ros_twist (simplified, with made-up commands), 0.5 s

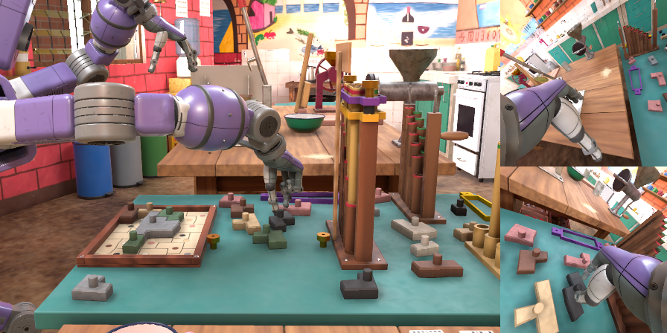R 671 -352 808, 0 0 -100, 90 43 0, 14, tips 15 26 124, 15 68 125, 7 44 74, -10 40 66. L 580 49 1094, 0 0 -100, -100 0 0, 96, tips 15 12 123, 21 -106 124, 4 -106 125, -13 -107 122. Base. Camera 137 -1226 1128, 45 86 -22, 88 -47 -1

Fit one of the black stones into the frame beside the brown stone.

right_twist: {linear: {x: 0.000, y: 0.000, z: -0.019}, angular: {x: 0.00, y: 0.00, z: 0.00}}
right_gripper: {position: 0.014}
right_thumb: {thumb_x: 0.000, thumb_y: 0.003, thumb_z: 0.000}
right_index: {index_x: 0.000, index_y: 0.000, index_z: 0.000}
right_middle: {middle_x: 0.000, middle_y: 0.000, middle_z: 0.000}
right_ring: {ring_x: 0.000, ring_y: 0.000, ring_z: 0.000}
left_twist: {linear: {x: 0.000, y: 0.000, z: 0.000}, angular: {x: 0.00, y: 0.00, z: 0.00}}
left_gripper: {position: 0.096}
left_thumb: {thumb_x: 0.000, thumb_y: 0.000, thumb_z: 0.000}
left_index: {index_x: 0.000, index_y: 0.000, index_z: 0.000}
left_middle: {middle_x: 0.000, middle_y: 0.000, middle_z: 0.000}
left_ring: {ring_x: 0.000, ring_y: 0.000, ring_z: 0.000}
cmd_vel: {linear: {x: 0.000, y: 0.000}, angular: {z: 0.000}}
